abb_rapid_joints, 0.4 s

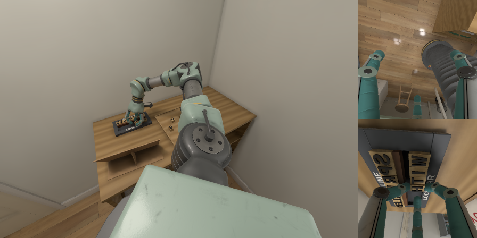R joints 103 79 -122 86 -89 65 52, 461 -518 888, 25 24 -94, -34 93 15, 30, tips 0 -25 147, 20 14 147, -17 10 146. L joints 103 39 -82 115 -117 124 -55, 423 161 1088, 0 0 -100, 0 -100 0, 142, tips 0 82 147, 71 -41 147, -71 -41 147. Torso joints 373. Base. Head -74 43. Camera 48 -81 1412, 20 -70 -68, -96 -27 0
T_ROB_R: MoveAbsJ [102.5,79.3,-121.7,86.2,-88.8,65.2,52.4], vmax, fine, tool0;
T_ROB_R: g_MoveTo 30.2;
T_ROB_R: Set_thumb [0.0,-25.0,146.6];
T_ROB_R: Set_index [20.1,13.5,147.0];
T_ROB_R: Set_middle [-17.3,10.0,145.5];
T_ROB_L: MoveAbsJ [103.2,38.8,-82.3,114.8,-117.3,124.3,-55.3], vmax, fine, tool0;
T_ROB_L: g_MoveTo 142.1;
T_ROB_L: Set_thumb [0.0,82.0,146.6];
T_ROB_L: Set_index [71.1,-41.1,146.5];
T_ROB_L: Set_middle [-71.1,-41.0,146.5];
Set_torso [372.5];
Set_base [0.0,0.0,0.0];
Set_head [-74.0,43.1];

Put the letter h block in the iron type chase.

T_ROB_R: MoveAbsJ [103.6,79.5,-121.4,86.5,-89.6,66.8,52.3], vmax, fine, tool0;
T_ROB_R: g_MoveTo 38.4;
T_ROB_R: Set_thumb [0.0,-29.1,146.7];
T_ROB_R: Set_index [24.1,15.5,147.0];
T_ROB_R: Set_middle [-21.3,12.0,145.5];
Set_base [0.1,0.1,0.0];
